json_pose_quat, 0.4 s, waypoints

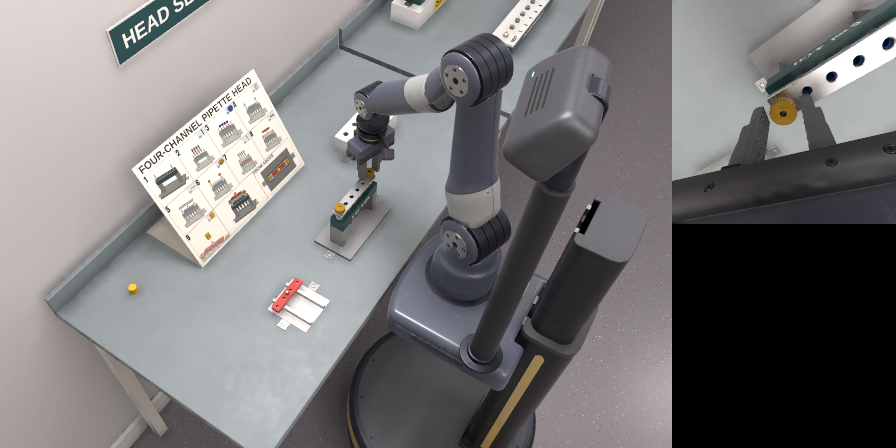R 374 -103 150, 0 0 -100, 29 96 0, 34. Base. Camera -111 793 1262, 33 -51 -79, -84 -55 1
{"arm": {"position": [0.374, -0.103, 0.150], "rotation": [0.001, 0.144, 0.990, -0.002], "gripper": 0.034}, "base": [0.000, 0.000, 0.000]}

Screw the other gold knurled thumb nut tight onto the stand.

{"arm": {"position": [0.375, -0.103, 0.150], "rotation": [0.000, -0.300, 0.954, -0.004]}}
